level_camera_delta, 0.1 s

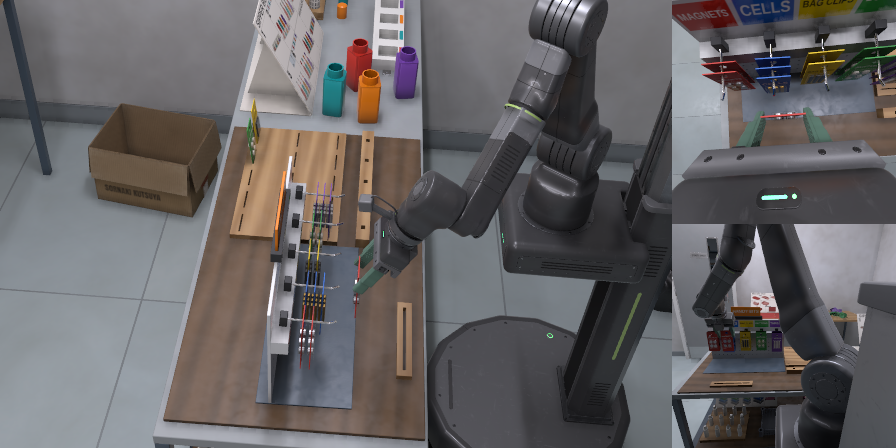R 96 1150 1112, -50 87 4, 5 -1 100, 54. Base. Camera 1375, 3 68 73, 100 -4 0

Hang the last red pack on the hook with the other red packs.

R498509482499500500495
